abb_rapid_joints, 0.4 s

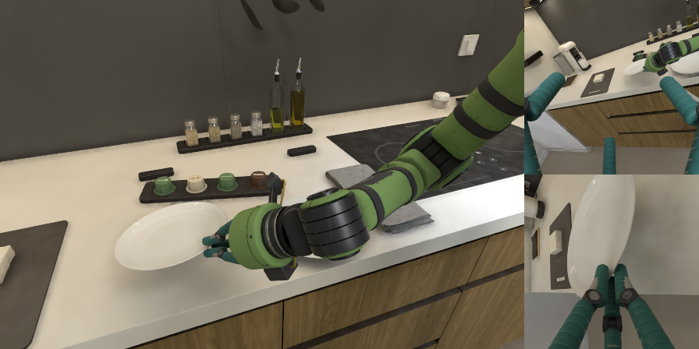R joints -3 31 -17 114 -26 -85 -75, 459 -395 98, 52 -64 -56, -85 -33 -42, 8. L joints 10 39 3 124 -70 64 -41, 422 111 377, 26 -96 -9, -96 -27 5, 102. Torso joints 922. Camera 494 -25 448, -27 -81 -51, -95 32 -2
T_ROB_R: MoveAbsJ [-3.4,30.5,-16.8,114.4,-25.5,-84.9,-75.3], vmax, fine, tool0;
T_ROB_R: g_MoveTo 8.1;
T_ROB_L: MoveAbsJ [10.0,38.5,3.3,124.3,-70.3,63.9,-41.0], vmax, fine, tool0;
T_ROB_L: g_MoveTo 102.0;
Set_torso [922.2];

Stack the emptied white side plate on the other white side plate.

T_ROB_R: MoveAbsJ [-26.5,36.0,-15.9,126.4,-38.4,-80.3,-63.1], vmax, fine, tool0;
T_ROB_R: g_MoveTo 0.0;
T_ROB_L: MoveAbsJ [9.9,38.6,3.4,124.3,-70.2,63.9,-41.0], vmax, fine, tool0;
